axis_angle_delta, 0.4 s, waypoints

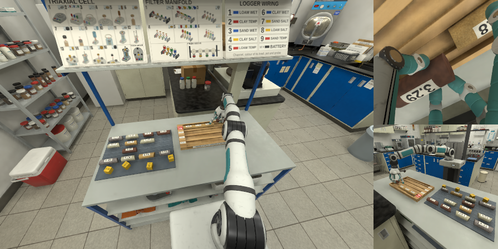R 806 -271 939, 17 0 -99, 99 -2 17, 34, tips 0 -26 146, 89 -29 145, 14 19 145, -14 19 146, -89 -29 145. Base. Camera 26 169 1664, 72 -14 -68, -18 -98 0

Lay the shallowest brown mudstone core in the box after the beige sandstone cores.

position: 0.0 1.3 -3.3; rotation: -0.22 -0.41 0.89 0.3; gripper: 1.9; thumb: 0.0 2.5 -1.4; index: 0.0 0.0 0.0; middle: 0.0 -1.8 -0.7; ring: 0.2 -2.0 -0.9; little: 0.0 0.0 0.0
base: 0.0 0.0 0.0
